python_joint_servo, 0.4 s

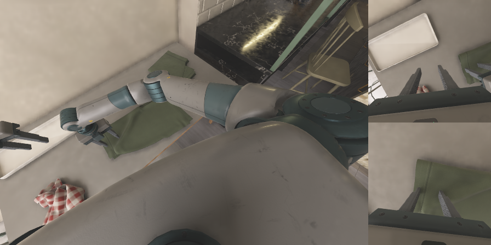R joints 64 -15 -93 72 -115 86 -106, 474 241 23, 0 0 -100, 25 -97 0, 61. L joints 63 75 -69 113 77 -82 37, 529 473 168, 13 0 -99, -1 -100 0, 56. Torso joints 694. Base. Head -28 65. Camera 109 -24 687, 37 -20 -91, -46 -89 0
right.servo_j([1.122, -0.264, -1.630, 1.259, -2.005, 1.496, -1.843])
right.gripper.move(0.061)
left.servo_j([1.093, 1.304, -1.199, 1.967, 1.336, -1.428, 0.645])
left.gripper.move(0.056)
torso.move(0.694)
base.move(0.000, 0.000, 0.000)
head.move(-0.481, 1.131)

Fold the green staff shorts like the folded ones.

right.servo_j([1.114, -0.267, -1.638, 1.245, -2.011, 1.485, -1.850])
